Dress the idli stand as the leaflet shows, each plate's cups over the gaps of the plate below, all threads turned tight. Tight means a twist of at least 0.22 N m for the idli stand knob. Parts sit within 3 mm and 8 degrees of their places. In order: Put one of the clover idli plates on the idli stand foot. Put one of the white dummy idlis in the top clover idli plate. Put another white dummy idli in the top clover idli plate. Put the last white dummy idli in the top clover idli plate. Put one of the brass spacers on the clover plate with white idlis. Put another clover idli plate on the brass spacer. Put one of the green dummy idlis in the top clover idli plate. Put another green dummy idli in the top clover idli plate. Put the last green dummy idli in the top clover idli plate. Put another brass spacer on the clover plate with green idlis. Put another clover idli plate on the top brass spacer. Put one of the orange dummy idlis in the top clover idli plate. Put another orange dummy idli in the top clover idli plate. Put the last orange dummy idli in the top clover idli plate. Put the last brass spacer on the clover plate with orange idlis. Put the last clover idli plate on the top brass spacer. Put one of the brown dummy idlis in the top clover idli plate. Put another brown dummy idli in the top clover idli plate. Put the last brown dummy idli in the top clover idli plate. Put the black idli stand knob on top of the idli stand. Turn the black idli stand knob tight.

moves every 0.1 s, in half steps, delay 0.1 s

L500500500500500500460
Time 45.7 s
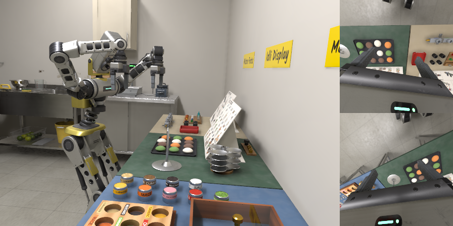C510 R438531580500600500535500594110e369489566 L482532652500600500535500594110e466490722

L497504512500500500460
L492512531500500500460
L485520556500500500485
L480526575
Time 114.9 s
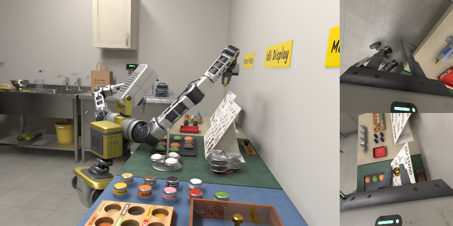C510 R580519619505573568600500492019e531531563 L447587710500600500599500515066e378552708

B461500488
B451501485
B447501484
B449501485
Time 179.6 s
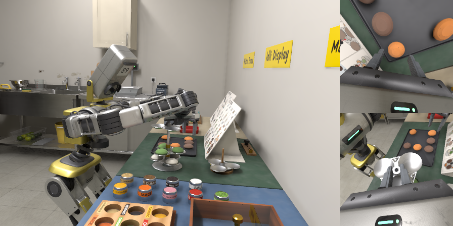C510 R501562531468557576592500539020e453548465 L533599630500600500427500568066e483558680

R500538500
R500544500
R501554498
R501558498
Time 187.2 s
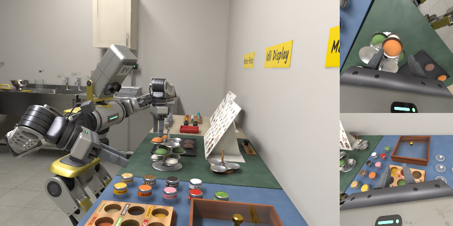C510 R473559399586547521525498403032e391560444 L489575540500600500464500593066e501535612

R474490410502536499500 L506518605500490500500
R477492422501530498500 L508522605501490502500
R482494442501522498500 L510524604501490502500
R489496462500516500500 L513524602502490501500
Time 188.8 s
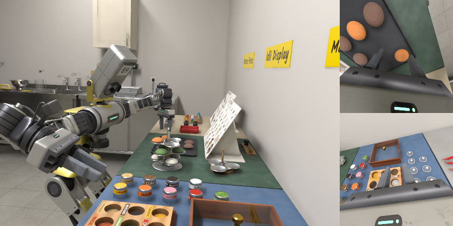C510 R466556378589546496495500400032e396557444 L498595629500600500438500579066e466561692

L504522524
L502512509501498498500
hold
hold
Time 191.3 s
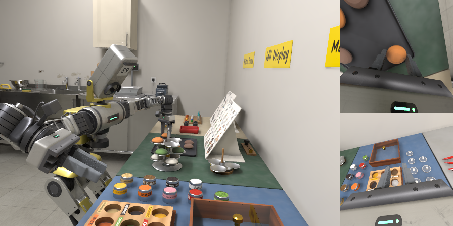C510 R466556378589546496495500400032e396557444 L499602633501600500437500578052e461563694

L508450423501494502500e582468455
L510464406499494502500
L510472397500494500500
L511476395500494500500
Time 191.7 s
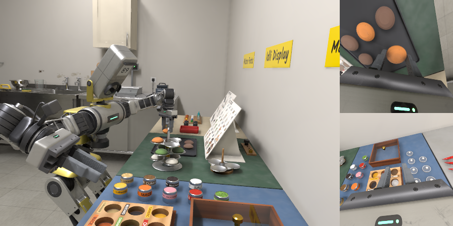C510 R466556378589546495495500400032e396557444 L501592615500600500434500575052e478557684

L511476395498494499500
L511474395498492499500
L509474395498492499500
L509476395500494500500e542462403
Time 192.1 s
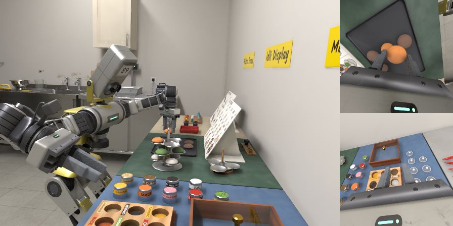C510 R466556378589546495495500400032e396557444 L503586592500600500430499571052e495550665

L510476397500494500500e532462401
L510474397499494498500
L511476395499494498500
L511476395498492499500
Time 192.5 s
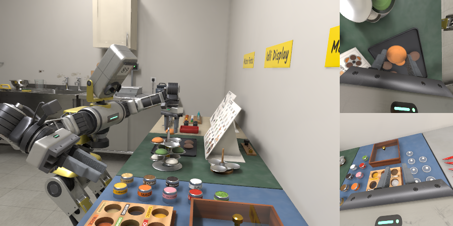C510 R466556378589546495495500400032e396557444 L505581570500600501426500568052e503543642

L511476395498492499500
L510474397498494499500
L509488409500496500500
L507512432500496500500
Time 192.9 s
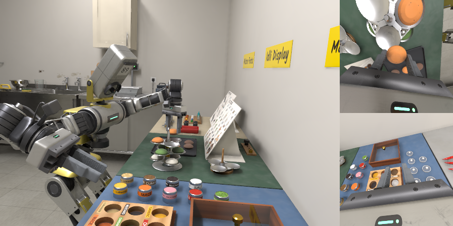C510 R466556378589546495495500400032e396557444 L507576547500600500423499563052e503539619

L507528458
L505530483
L501522496
L499510502
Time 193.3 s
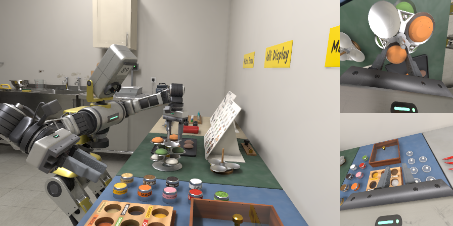C510 R466556378589546496495500400032e396557444 L508581539500600500422499562052e502540609

hold
hold
hold
L500500500500500500514
hold
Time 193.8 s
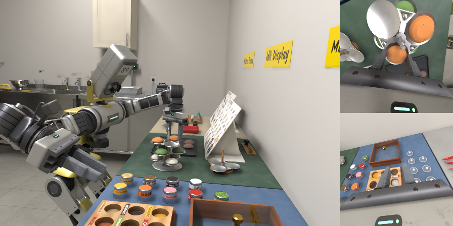C510 R466556378589546496495500400032e396557444 L508582539500600500422500562052e503541610

hold
hold
L501488502
L501464504
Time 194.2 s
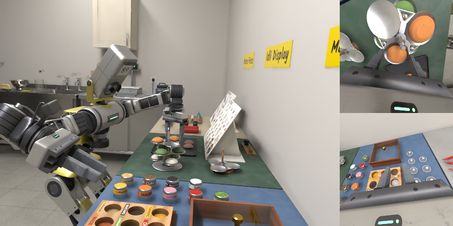C510 R466556378589546496495500400032e396557444 L508582539500600500422500562066e503541610

L506464524
L513490561500504500500
L518516589500506500500
L520530598500506500500
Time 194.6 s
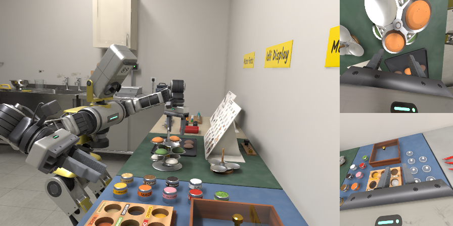C510 R466556378589546496495500400032e396557444 L511578551500600500423500564066e504540621

L517534600500506500500e503520598
L515538601500506500500
L509538600500506500500
L505540599502506501500
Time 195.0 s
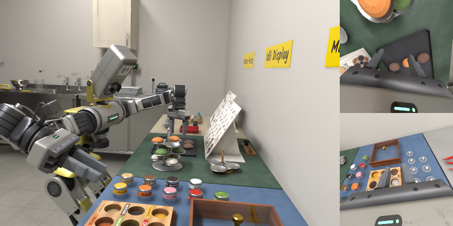C510 R466556378589546496495500400032e396557444 L514585570500600499426501567066e504544638

L498540595502506501500
L493540591502504501500
L491540572502504501500
L493536544
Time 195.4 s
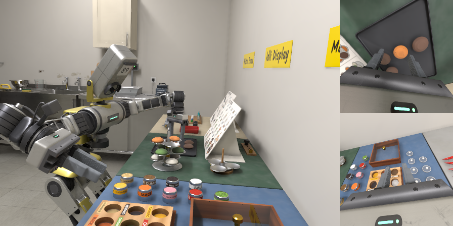C510 R466556378589546496495500400032e396557444 L513594591500600500429500570066e499552658

L497526520
L498512508500500500500
hold
hold
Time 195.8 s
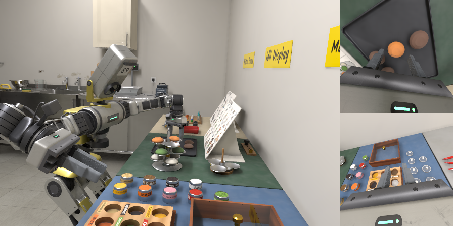C510 R466556378589546496495500400032e396557444 L512599595500600500429500571066e496555664

L501500498
hold
L500502500
L500518500
L502536501
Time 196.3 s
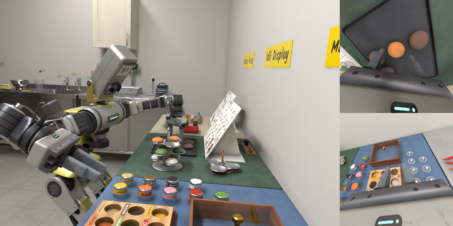C510 R466556378589546496495500400032e396557444 L512600595500600500429500571066e496556664

L502540499
L501534498e499504504
L500518500e500502500
L500504500e499502502
